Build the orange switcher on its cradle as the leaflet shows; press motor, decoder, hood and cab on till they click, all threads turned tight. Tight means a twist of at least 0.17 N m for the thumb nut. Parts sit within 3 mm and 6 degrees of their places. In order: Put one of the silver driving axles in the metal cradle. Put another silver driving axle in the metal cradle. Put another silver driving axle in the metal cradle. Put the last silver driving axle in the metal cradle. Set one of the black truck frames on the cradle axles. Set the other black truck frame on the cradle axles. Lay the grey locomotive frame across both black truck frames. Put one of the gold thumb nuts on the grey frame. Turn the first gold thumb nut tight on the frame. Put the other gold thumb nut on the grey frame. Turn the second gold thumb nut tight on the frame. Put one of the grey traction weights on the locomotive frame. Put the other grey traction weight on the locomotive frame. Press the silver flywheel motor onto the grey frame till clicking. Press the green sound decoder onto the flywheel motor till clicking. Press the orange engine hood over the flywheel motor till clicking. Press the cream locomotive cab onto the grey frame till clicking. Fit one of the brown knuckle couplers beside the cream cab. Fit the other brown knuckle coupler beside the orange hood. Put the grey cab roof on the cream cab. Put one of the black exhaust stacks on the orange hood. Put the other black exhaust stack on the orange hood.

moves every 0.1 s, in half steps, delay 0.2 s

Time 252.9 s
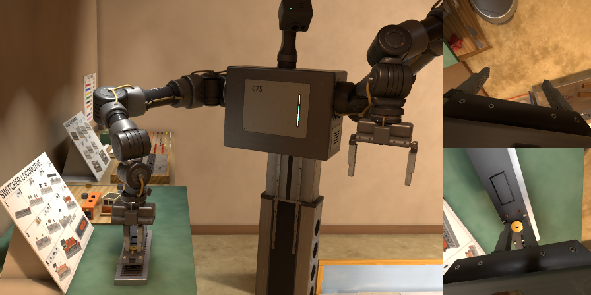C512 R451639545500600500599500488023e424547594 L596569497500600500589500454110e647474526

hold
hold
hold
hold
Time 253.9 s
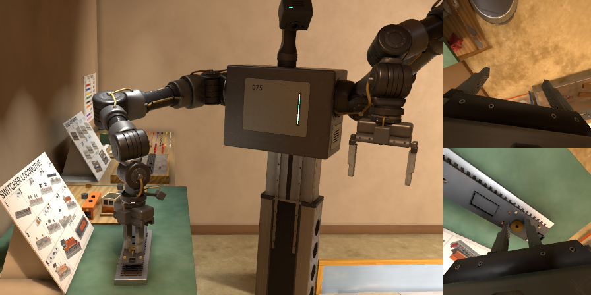C512 R451639545500600500584500446032e424549594 L596569497500600500589500454110e647474525

R500500500500374498500e502476491
R500500500500374498500
R499498502500374500500
R499500504500374502500
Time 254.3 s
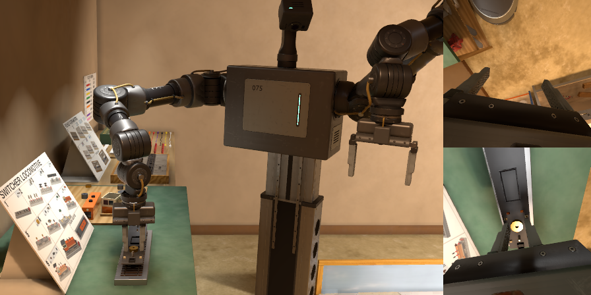C512 R451639545500600500596500529032e425544593 L596569497500600500589500454110e647474525

R500500500500374500500e507476488
R500500498500374500500
R500500500500374500500
R500500500500374500500e510474489
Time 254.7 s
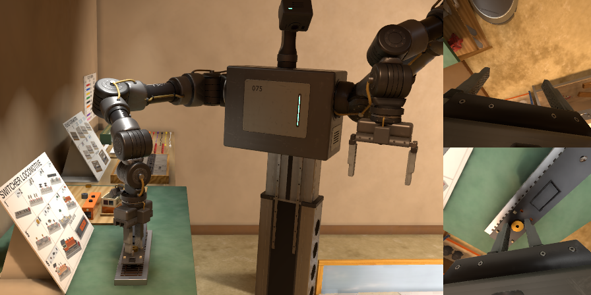C512 R451639545500600500539500592032e426540591 L596569497500600500589500454110e647474526

R500500502500374500500
R500498500500374500500
R500500500500376498500
R500500498500374498500e501490498
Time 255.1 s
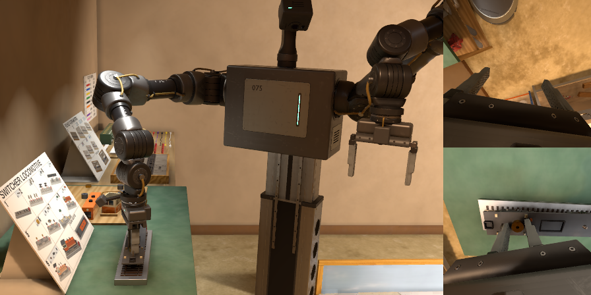C512 R451639545500600500453500588032e427535589 L596569497500600500589500454110e647474525

R498500500500374500500e498498500
R500500500500374500500
R500500500500374500500e498500500
R500500500500374500500
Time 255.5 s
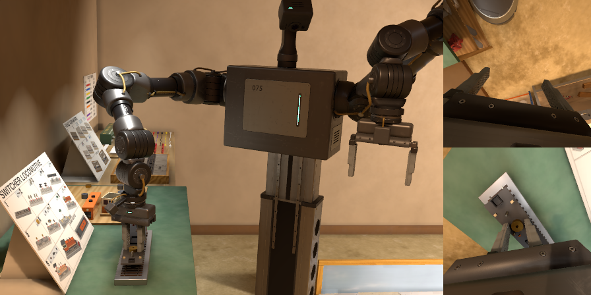C512 R451639545500600500402500521032e428532588 L596569497500600500589500454110e647474525

R500500500500374498500e493506506
R498500500500382498483
R498500500500424500500
hold
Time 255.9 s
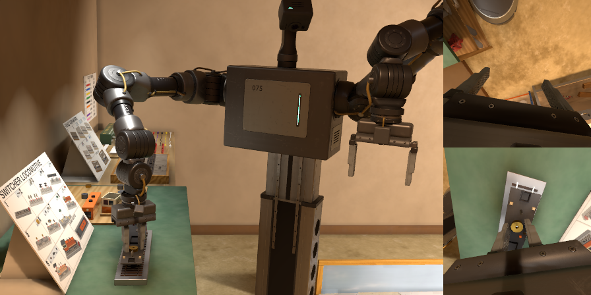C512 R451639545500600500422500437032e428532588 L597569497500600500589500454110e647474525

R502500500500494500500
hold
hold
hold
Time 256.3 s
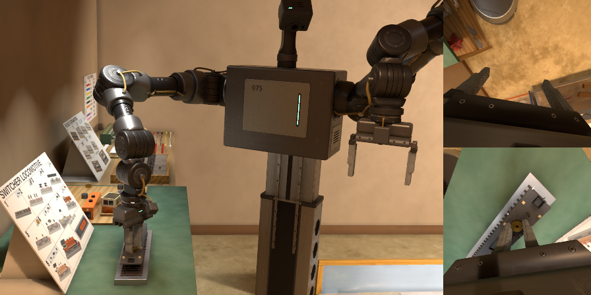C512 R451639545500600500447500415023e429531588 L596569497500600500589500454110e647474525

hold
R500500502500548500500
R500500502500594500500
R500500500500618500500
R500500500500620500500
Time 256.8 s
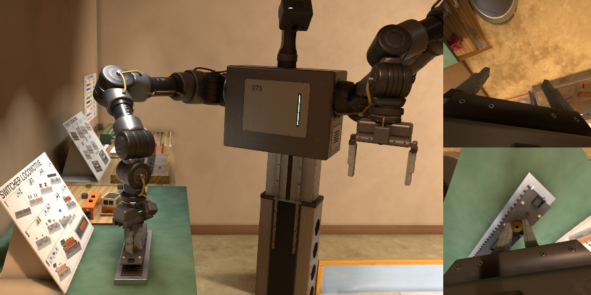C512 R451639545500600500439500421023e428532588 L596569497500600500589500454110e647474525

R500500500500620500500
R500500500500620500500
R500500500500618500500
R500500500500618502500e499518502
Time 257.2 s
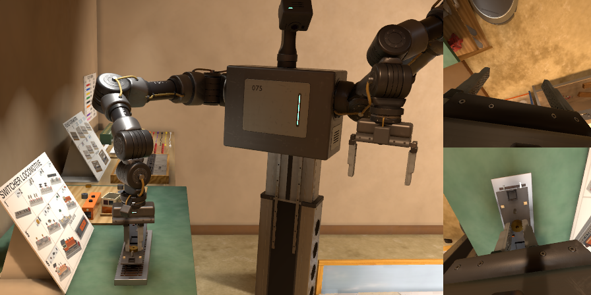C512 R451639545500600500400500492023e426538591 L596569497500600500589500454110e647474525

R500500500500620500500
R500500500500620500500
R500502500500620500500
R500502500500620500500
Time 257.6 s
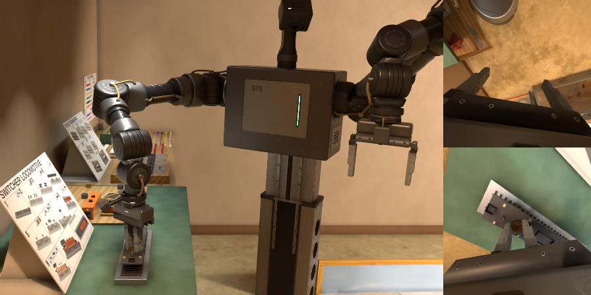C512 R451639545500600500427500568023e425542592 L596569497500600500589500454110e647475526

R500502500500620500500e500512502
R500502500502620500500e502500500
R500502500502620500500
R500502500500618500500e501494496
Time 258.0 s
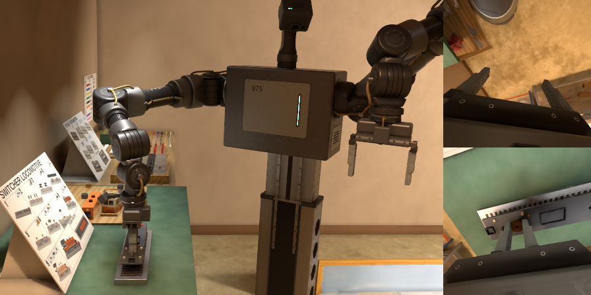C512 R451639545500600500513500599023e424546594 L596569497500600500589500454110e647474525

R500502500500620500500
R500502500500620500500e501494496
R500502498500620502500
R500502498500614502500e503506497
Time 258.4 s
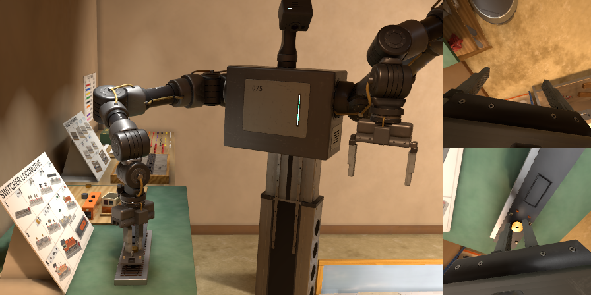C512 R451639545500600500575500566023e424546594 L596569497500600500589500454110e647475526

R500502498500578500500
R500502500
hold
hold
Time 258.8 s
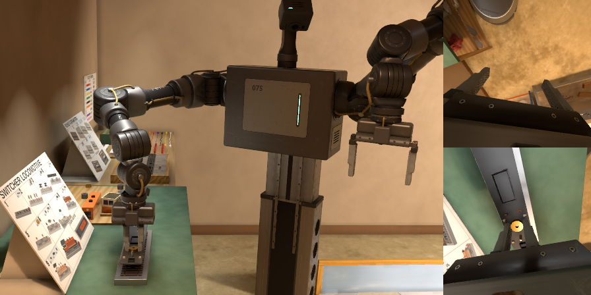C512 R451639545500600501600500500025e425547593 L596569497500600500589500454110e647474525

R500502502500500500510
hold
hold
hold
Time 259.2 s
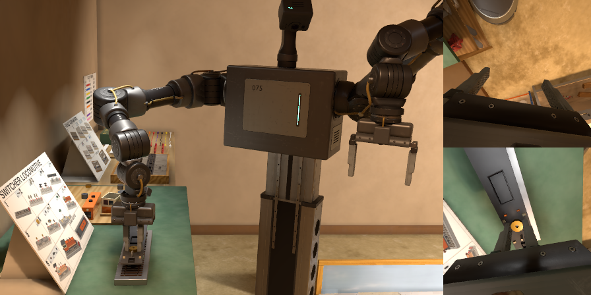C512 R451639545500600500600500497026e425547594 L596569497500600500589500454110e647474525

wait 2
R500490500
R499480502500498500507e496476501
R493468512500494500500e487466513
R486462528500488500500e479456524
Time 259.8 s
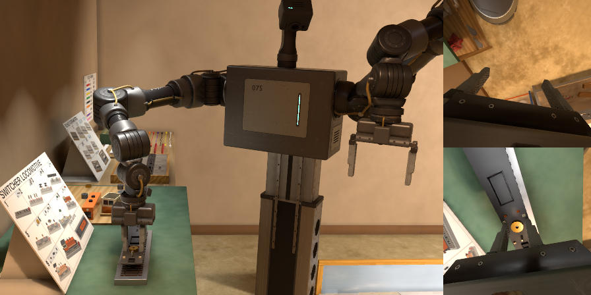C512 R451639545500600501600500497034e424547594 L596569497500600500589500454110e647474525

R476468553500476500500e468456539
R466480574500466500500e459464561
R457490593500456500500e451478580
R453498602500452500500
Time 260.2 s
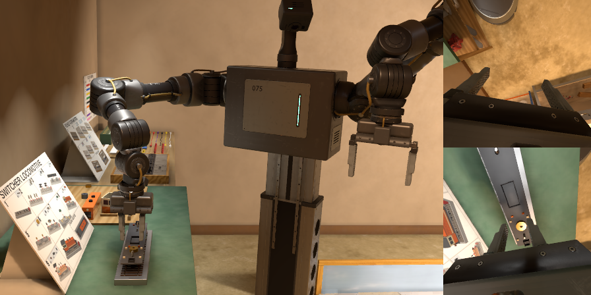C512 R449633551500600500600500506041e421539598 L596569497500600500589500454110e647474526

R450502609500448500500
R449500611500448500500
R451502611502448500500
R450502609502448500500
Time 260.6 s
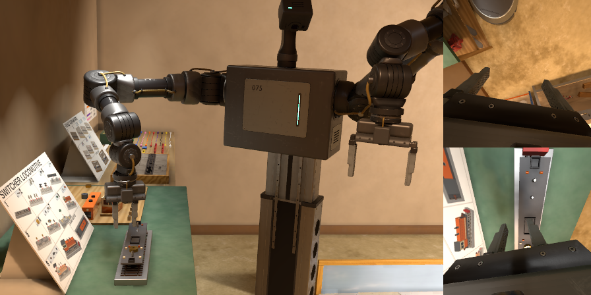C512 R438631573500600500591500542041e409535623 L596569497500600500589500454110e647474525

R450502609500448500500
R450502609500450500500
R450502609502450500500
R450500607500448500500
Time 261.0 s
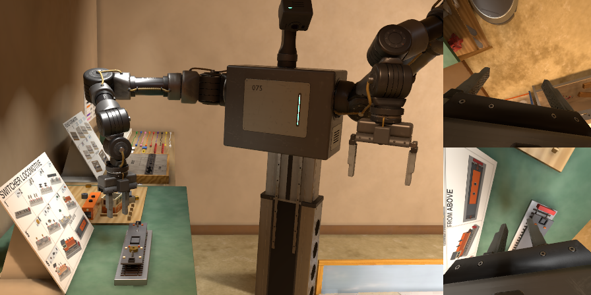C512 R429632593500600500573500569041e405536641 L596569497500600500589500454110e647474525

R450500609500448500500
R450502609500448500500
R450502609500448500500
R450502609500448502500
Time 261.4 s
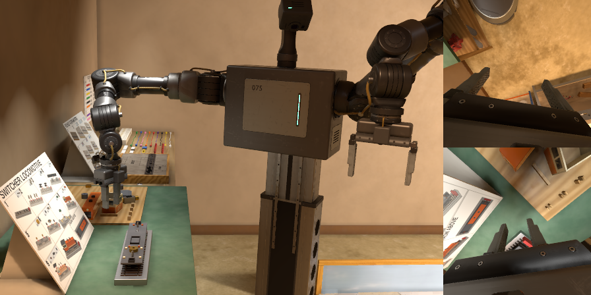C512 R418632618500600500540500592041e407537674 L596569497500600500589500454110e647474525

R450502609500448502500
R452502608502448500500
R450500609502448500500e553512592
R450500607500448500500e550510580
